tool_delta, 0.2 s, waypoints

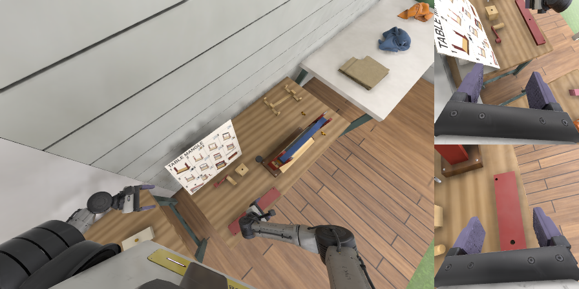R 247 904 -13, 62 64 47, 60 0 -80, 79. L -279 692 31, 81 57 14, 17 0 -98, 70. Base. Camera 1002, 0 93 36, 100 0 0

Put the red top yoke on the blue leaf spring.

R467499504500485500500 L500500500 B500500500
